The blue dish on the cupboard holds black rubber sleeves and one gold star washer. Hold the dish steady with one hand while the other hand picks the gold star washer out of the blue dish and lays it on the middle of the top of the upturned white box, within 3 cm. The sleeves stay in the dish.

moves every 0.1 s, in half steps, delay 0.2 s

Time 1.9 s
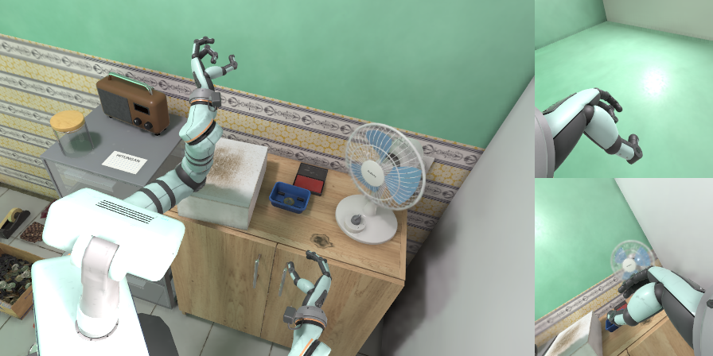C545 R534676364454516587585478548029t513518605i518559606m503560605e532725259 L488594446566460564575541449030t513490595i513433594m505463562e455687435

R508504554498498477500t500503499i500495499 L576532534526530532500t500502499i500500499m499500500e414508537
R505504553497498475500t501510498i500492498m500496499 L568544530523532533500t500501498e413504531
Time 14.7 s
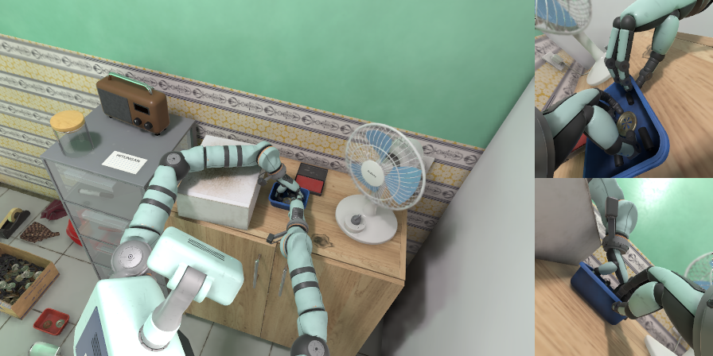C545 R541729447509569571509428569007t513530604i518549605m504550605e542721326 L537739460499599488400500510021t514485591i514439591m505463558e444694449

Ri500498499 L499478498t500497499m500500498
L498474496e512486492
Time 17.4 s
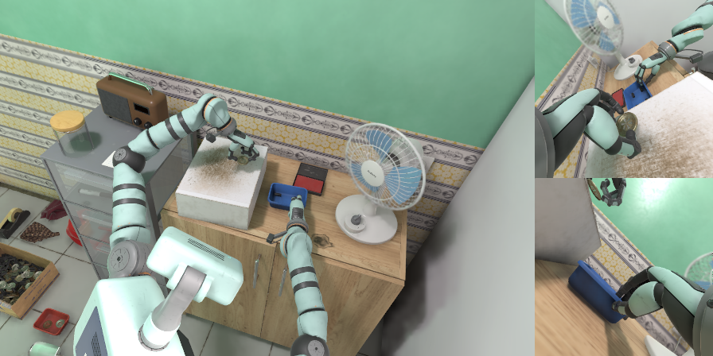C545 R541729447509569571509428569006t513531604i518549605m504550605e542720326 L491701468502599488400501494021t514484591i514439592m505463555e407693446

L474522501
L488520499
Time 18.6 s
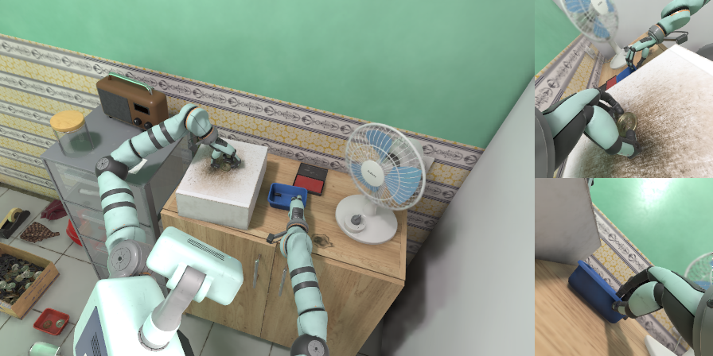C545 R541729447509570571509428569006t513531605i518549605m504550605e542720326 L482712469501599488400500492021t514484591i514439592m505463555e399698444

Rt500498500i500502500m500502500 Lt500502500i500498500
Rt500497500i500503500m500503500 Lt500503500i500497500
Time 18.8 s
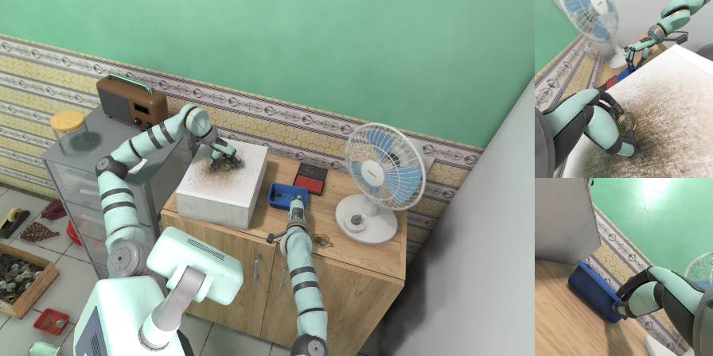C545 R541729447509570571509428569007t512530605i518549605m504550605e542720326 L482712469501599488400500492021t514484591i514438592m505463555e399698444

Rt500497500i500503500m500504500 Lt497506500i499493499m500500503
Rt500495500i500504500 Lt498504500m500500505
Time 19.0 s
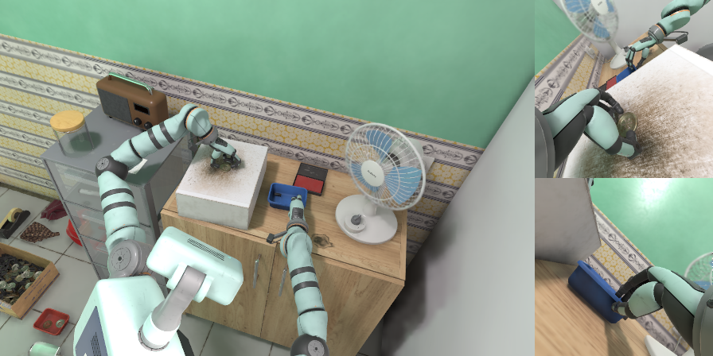C545 R541729447509570571509428569010t512529605i518551605m504552605e542720326 L482712469501599488400500492024t514486591i514437592m505463555e399698444

Lt499503500i499496500m500500505
Lm500500505
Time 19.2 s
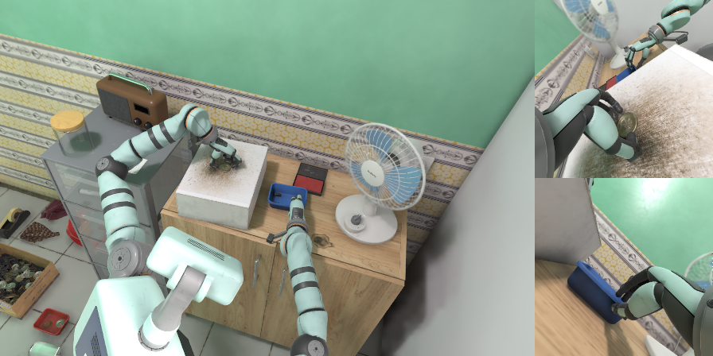C545 R541729447509570571509428569014t512527605i518552605m504554605e542720326 L482712469501599488400500492029t512490591i513432591m505463557e399698444

Ri500501500 Lt501500500
R498492492 L501490497
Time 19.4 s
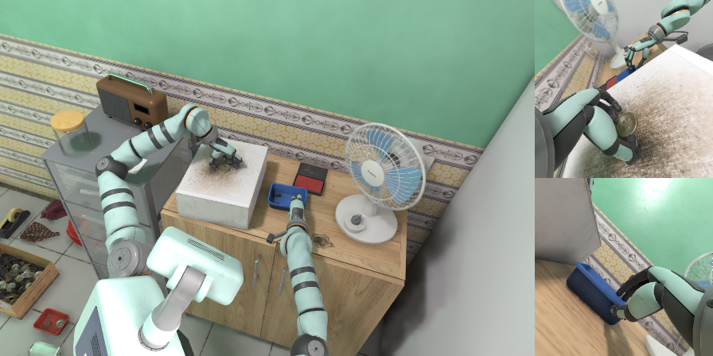C545 R541729447509570571509428569018t512524605i518554605m504555605e542720326 L482712469501599488400500492031t512490591i513431592m505463560e399698444

R497484484 L501482497
R494474474t500495500i500505500m500505500 L497470495507500497500
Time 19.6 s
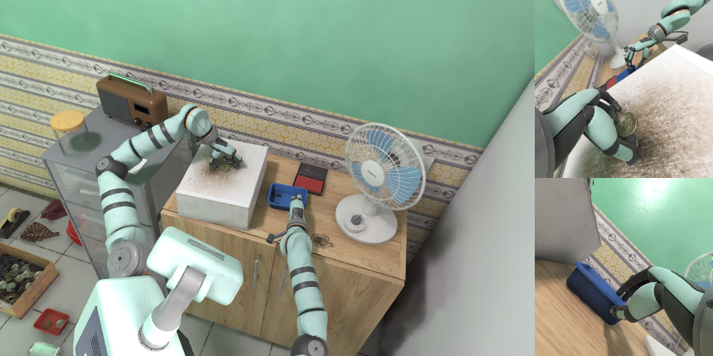C545 R541729446509570571509428569018t512524605i518555605m504555605e542720325 L482711469501599488400500492031t513490591i513431592m505463562e399697444

R493464463t500489500i500511500m500511500 L494458492515500490500
R490456456t500484500i500516500m500516500 L492452488520500486500t500506506i500493507
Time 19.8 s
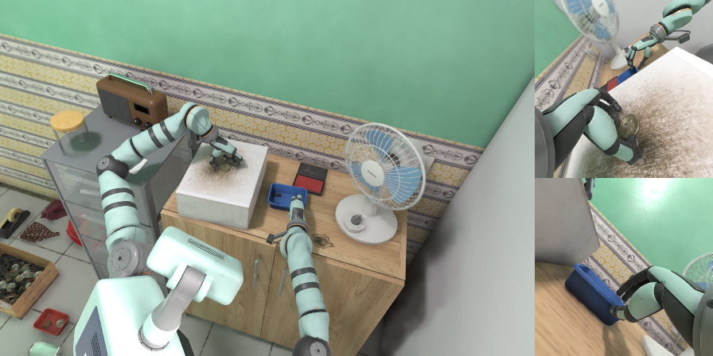C545 R541727444509569571509428569020t512523605i518555605m504556605e544719323 L482708469502600490400501492030t513490591i513431592m505463562e399697444

R489454454t501482500i500518500m500518500 L491450486522500485500t500510511i500488513
R488456457t501481500i500518500m500518500 L490452485522500485500t500514512i500484511
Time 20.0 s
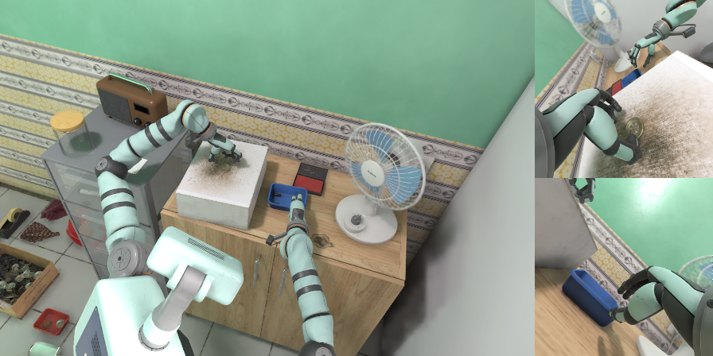C545 R540722439509569571509428569037t512515605i518564605m504564605e547717320 L481703468507600498400507493032t513491592i513429594m505463562e398698444

R487456460t500481499i500515500m500518500 L491454482522500485500t499515507i501488505
R487458460t500486498i500510500m500514500 L490456483521500488500t502511502i501493500
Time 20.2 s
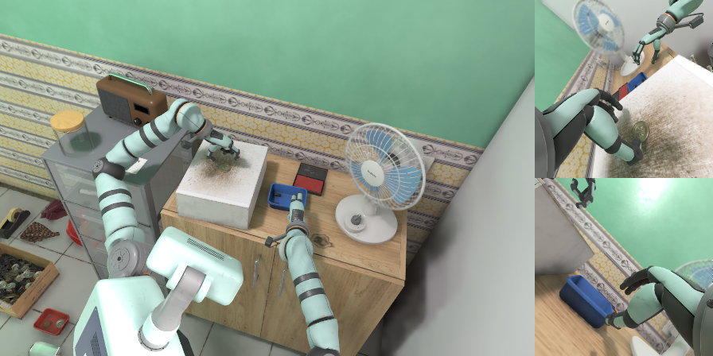C545 R538718435509569571509428569059t513504605i518576605m504576605e550714316 L481698467513599506401513493047t513500601i512418604m505463562e396699443

R488460461i500507499 L489460481519500489500t500506500
R490466469i500504499 L490468483515500490500
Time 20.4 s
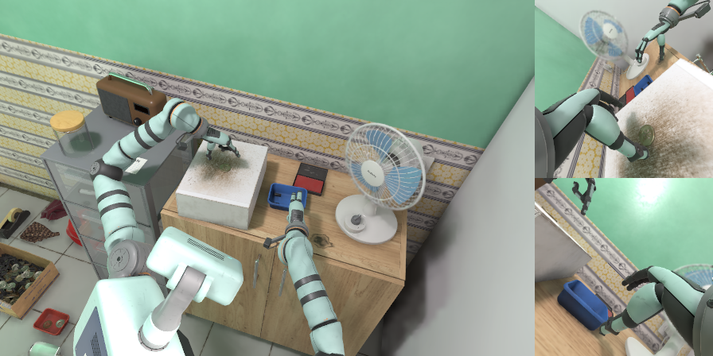C545 R537713431509569571509428569080t513493604i518585605m503586605e551711313 L480694466517597515402518495058t513508604i513411604m505463562e395699442

R492478479 L492478488510500493500e490496494
R495488489t500499500 L496486491505500496500
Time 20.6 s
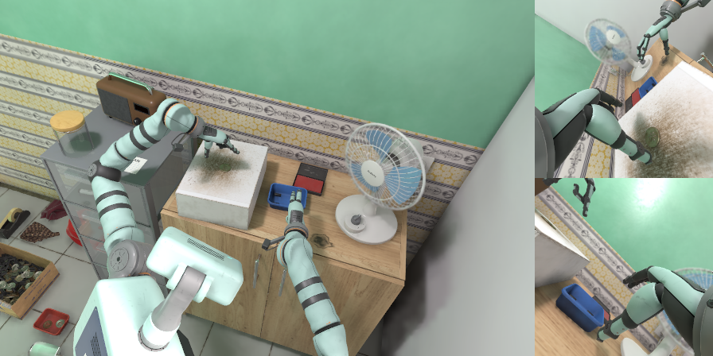C545 R536709427509569571509428569081t513490603i518588605m503589605e553709310 L479690464522595522403523496060t513511603i513412604m505463562e393700442

R497492495
hold
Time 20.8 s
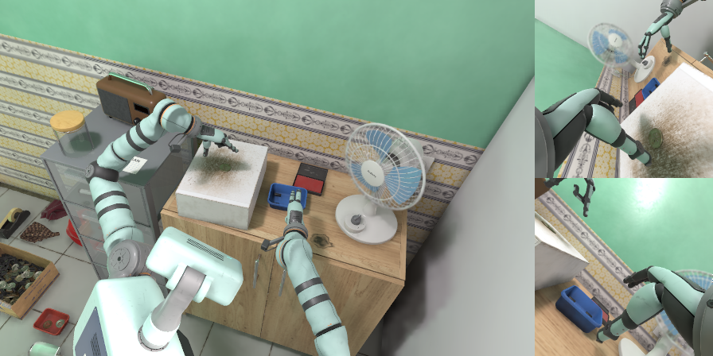C545 R536708426509569571509428569081t513490603i518589604m503590605e553708309 L478689464523595523403524496060t513511603i513412604m505463562e392700441

hold
hold
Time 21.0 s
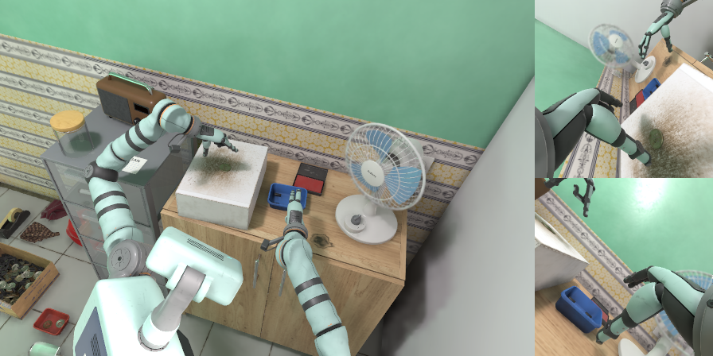C545 R536708426509570571509428569081t513489603i518589604m503590605e553708309 L479689464523595523403524496060t513511603i513412604m505463562e392700441

hold
hold
